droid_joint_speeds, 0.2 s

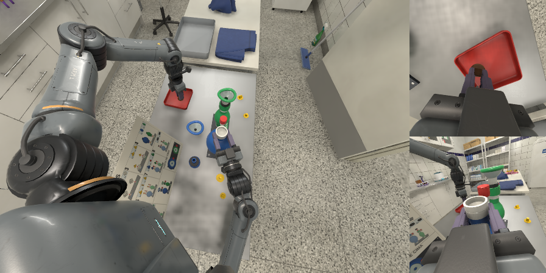R joints -5 -4 -29 105 -37 -14 2, 406 183 953, 43 90 0, 90 -43 0, 47. L joints 91 67 -122 77 -60 7 -83, 449 556 807, 0 0 -100, 8 100 0, 17. Torso joints 399. Base. Head 49 67. Camera 198 44 1507, 25 29 -92, 76 -65 0

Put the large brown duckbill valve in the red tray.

[0.00, 0.00, 0.00, 0.00, 0.00, 0.00, 0.00, 0.61, -0.06, -0.02, 0.00, -0.03, 0.06, 0.00, 0.01, 0.99, -0.001, 0.000, 0.000, 0.00, 0.00, 0.00]
